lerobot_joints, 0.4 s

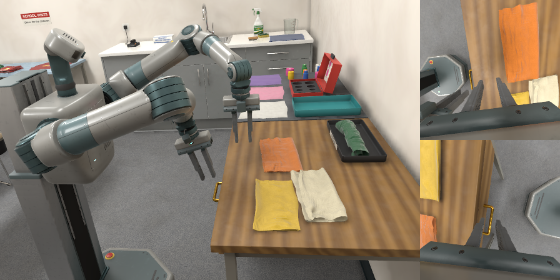R joints 112 5 -113 118 -96 67 23, 500 51 831, 28 0 -96, -96 0 -28, 33. L joints 120 24 -120 92 118 -75 -30, 635 129 942, 0 0 -100, 100 5 0, 38. Torso joints 573. Base. Camera 724 -1058 1497, -16 89 -42, 99 14 -9
{"right_j1.pos": 111.7, "right_j2.pos": 4.9, "right_j3.pos": -113.5, "right_j4.pos": 117.8, "right_j5.pos": -96.0, "right_j6.pos": 67.3, "right_j7.pos": 22.8, "right_grip.pos": 25, "left_j1.pos": 120.4, "left_j2.pos": 23.9, "left_j3.pos": -119.7, "left_j4.pos": 91.9, "left_j5.pos": 117.8, "left_j6.pos": -74.6, "left_j7.pos": -30.2, "left_grip.pos": 30, "t1.pos": 573.2, "forward.pos": 0.0, "left.pos": 0.0, "turn_left.pos": 0.0}

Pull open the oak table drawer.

{"right_j1.pos": 108.6, "right_j2.pos": 0.4, "right_j3.pos": -115.1, "right_j4.pos": 116.8, "right_j5.pos": -101.4, "right_j6.pos": 67.6, "right_j7.pos": 28.4, "right_grip.pos": 24, "left_j1.pos": 120.4, "left_j2.pos": 23.9, "left_j3.pos": -119.7, "left_j4.pos": 92.0, "left_j5.pos": 117.8, "left_j6.pos": -74.6, "left_j7.pos": -30.2, "left_grip.pos": 30, "t1.pos": 573.2, "forward.pos": -0.1, "left.pos": 0.0, "turn_left.pos": 0.0}
